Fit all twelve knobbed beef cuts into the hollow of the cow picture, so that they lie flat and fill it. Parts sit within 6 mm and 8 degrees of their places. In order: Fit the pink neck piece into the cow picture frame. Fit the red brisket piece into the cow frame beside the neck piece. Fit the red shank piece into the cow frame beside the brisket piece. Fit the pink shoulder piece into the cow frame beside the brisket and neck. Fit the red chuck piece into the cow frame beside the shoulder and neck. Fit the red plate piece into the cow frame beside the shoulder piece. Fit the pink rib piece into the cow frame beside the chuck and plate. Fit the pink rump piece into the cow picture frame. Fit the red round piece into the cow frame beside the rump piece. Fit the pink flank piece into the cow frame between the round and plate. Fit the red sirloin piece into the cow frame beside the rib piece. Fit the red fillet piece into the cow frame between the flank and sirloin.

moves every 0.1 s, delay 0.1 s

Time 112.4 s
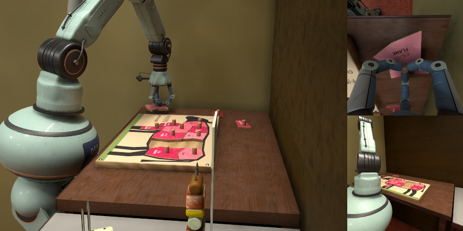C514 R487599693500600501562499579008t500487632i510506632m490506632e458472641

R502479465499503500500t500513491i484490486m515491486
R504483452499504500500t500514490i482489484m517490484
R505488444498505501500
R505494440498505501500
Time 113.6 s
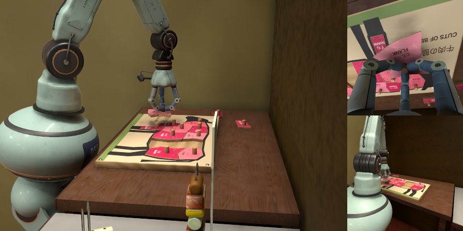C514 R493590622499600496576503565008t500487632i510506632m490506632e451454604

R505500439497505500500
R505500439497505500500
R505500440497505499500
R505501439497505499500
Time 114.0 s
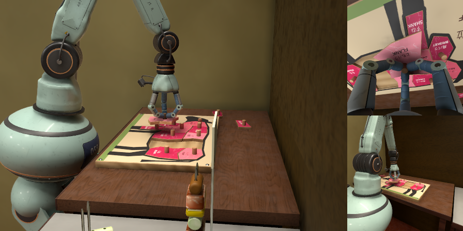C514 R495590596499600494581504559008t500487632i510506632m490506632e450453595

R505503441498505500500
R505506450498504500500
R505509460498503500500
R503510474498502500500
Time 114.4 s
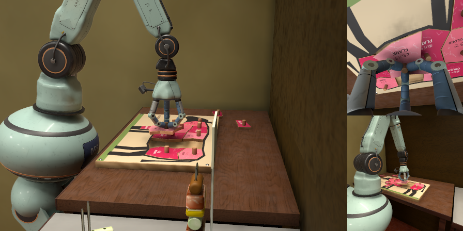C514 R497592572499600493585505553008t500487632i510506632m490506632e452454587

R502509487
R501507496
R501505499
hold
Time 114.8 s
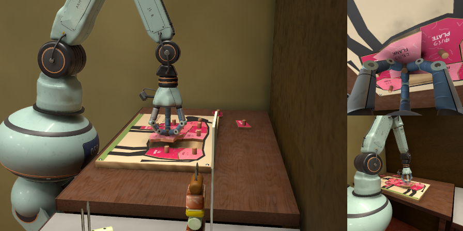C514 R498596567499600491585505552008t500487632i510506632m490506632e456456584

hold
hold
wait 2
R500501500501498501500
R500503500502496502500
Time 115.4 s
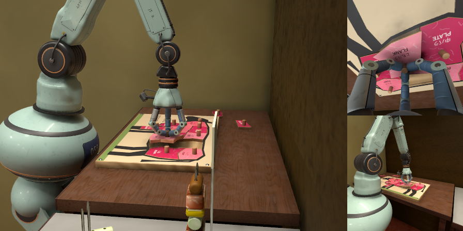C514 R498596567499600491585505552008t500487632i510506632m490506632e457457584

R501504499501497502500
R500505499i484487485m517489483
R499504502
R499503503501501500500
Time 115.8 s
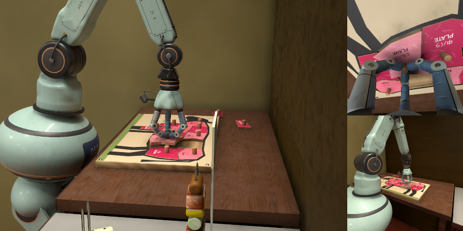C514 R498598567497600492583507555008t500487632i510506632m490506632e459458583

R499503502503501499500
R499505500505501499500
R499506498506500499500
R499505498505499499500
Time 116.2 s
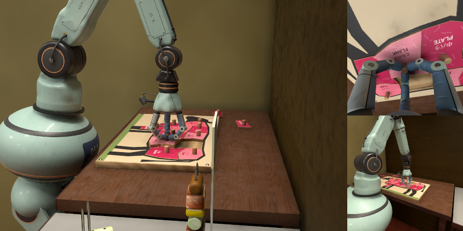C514 R497600567498600497584504554008t500487632i510506632m490506632e460459582

hold
R499500500
hold
hold
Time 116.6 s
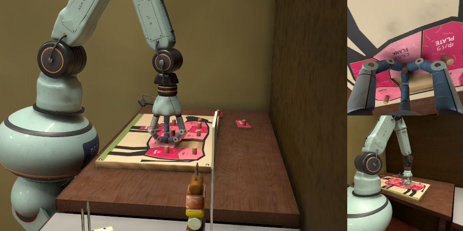C514 R497601567499600501583501555008t500487632i510506632m490506632e461460580

R500501500t500511493i487490489m513491487
Rt500504498i495496497m505497496
Rt500499500i501500500m499500500
Rt500497500i503502500m497502500
Rt500495500i504503500m496503500
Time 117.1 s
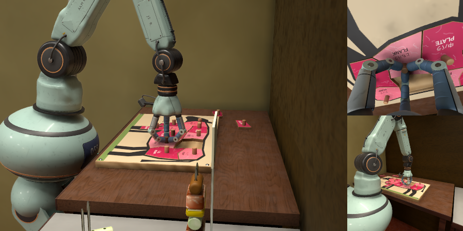C514 R497601567499600501583501555010t500486632i511507632m489506632e461460580

Rt500492501i508504500m492505500
R500500500t500494500i506503500
Rt500497500m496502500
Rm499500501
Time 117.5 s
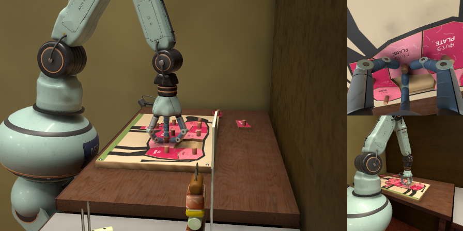C514 R497601567499600501583501555026t500478632i518510632m482511632e461460580

hold
R500499500
R500496500
R500493500
R501489501500501500500
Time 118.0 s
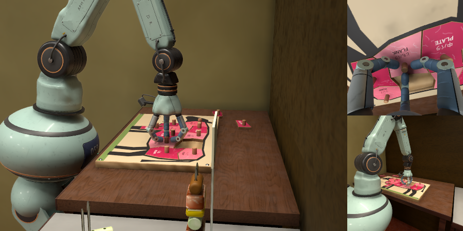C514 R497600567499600501583501555027t500478632i519511632m482510633e460459580

R503485503500502500500
R510484509500505500500
R519485517500509500500
R529488526500514500500
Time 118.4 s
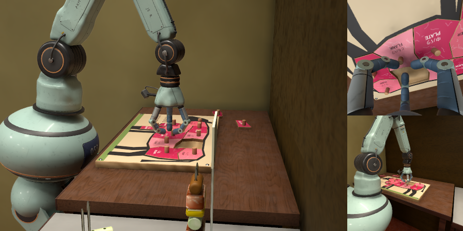C514 R500594570499600501586501550027t500478632i519511632m482510633e456457582

R536491533500518500500
R539496536500520500500
R541499537501521500500
R541500537501521500500
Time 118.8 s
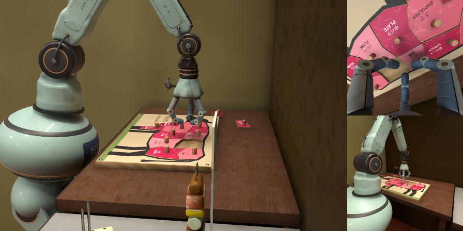C514 R516590584499600500597501525027t500478632i519511632m482510633e461458588

R541500537500521499500
R540500537500521499500
R540500537501521499500
R541500537501521499500
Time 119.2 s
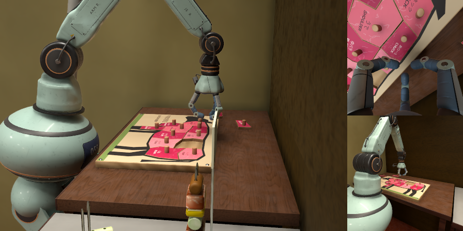C514 R534590601499600501600501493027t500478632i519511632m482510633e471465594

R541501537500520499500
R541503537500520500500
R540505537500521500500
R538509534501520499500
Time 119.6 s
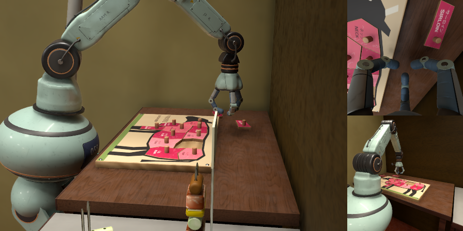C514 R551591618499600501593502463027t500478632i519511632m482510633e481475602

R535512531501517498500
R527514524500513499500
R517513516500509499500
R509510508
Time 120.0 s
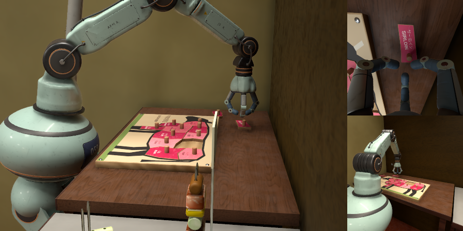C514 R565597630499600501582501442027t500478632i519511632m482510633e491489609

R503507502
hold
hold
R500500500500501500500
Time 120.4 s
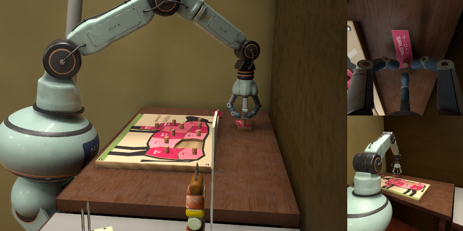C514 R566599631500600501580500441027t500478632i519511632m482510633e493493611

hold
hold
R501503499
R501506499
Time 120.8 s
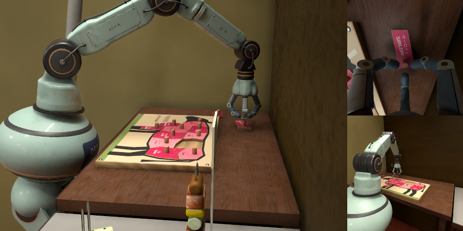C514 R566599631500600501580501440027t500478632i519511632m482510633e493493611

R501509500
R501510500
R501509500
R500506500
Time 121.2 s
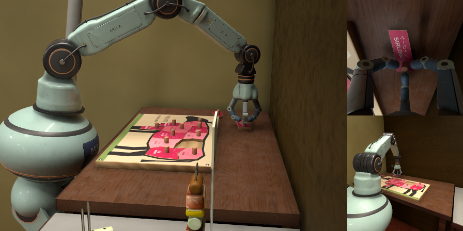C514 R567603631500600501580501440027t500478632i519511632m482510633e494495611

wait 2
R500500500
hold
Rt500505501i496498501m505497500
hold
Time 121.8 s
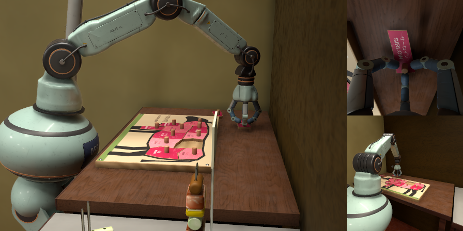C514 R567604631500600501580501440026t500478632i518511632m482510633e494496611

Rt500505500i496498500
Rt500504500i495497500m505497500
Rt500504500i495497500m505497500
Rt500504500m505497500
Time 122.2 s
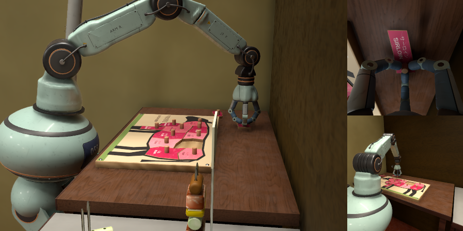C514 R567604631500600501580501440014t500485633i513508633m488507633e494496611

Rt500500499i495497500m501500500
Rt500505496i493496494m508496494
Rt500511492i486492488m515492487
Rt500512492i486492487m516491486
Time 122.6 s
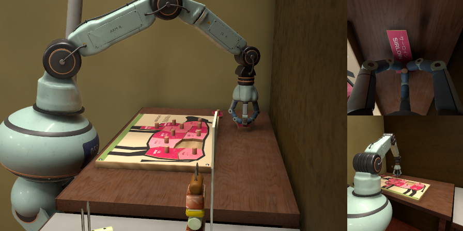C514 R567604631500600501580501440009t500486632i510506633m490506633e494496611

R500499500t500510494i487493490m514492489
R500496500
R500491500
R498485497
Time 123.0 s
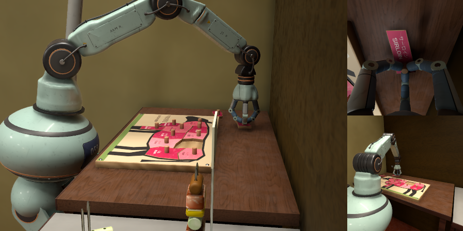C514 R567603631500600501580500440008t500487632i510506632m490506632e494496611

R494480492
R487478482500501500500
R479478470499503501500
R472482459498504501500
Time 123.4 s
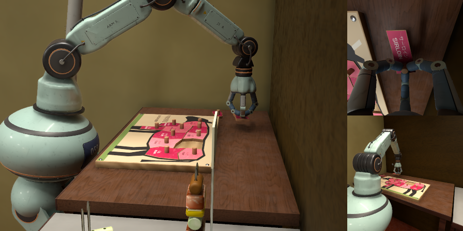C514 R563595625500600501579500439008t500487632i510506632m490506632e490488608

R467488452498504501500t500511493i486491488m515490487
R464494449498504501500t500512492i484490486m517489485
R464499449498504501500t500513490i482490483m518488482
R465500449498505501500m518488483
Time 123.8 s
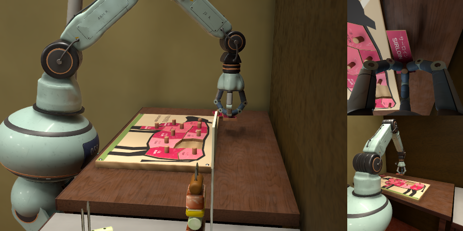C514 R548590604500600498575499434008t500487632i510506632m490506632e481475599

R464500449498505501500
R464500449498504501500
R465501449498504501500t500512492i484491486m517489485
R466502451498504501500t500513491i482490484m518488483
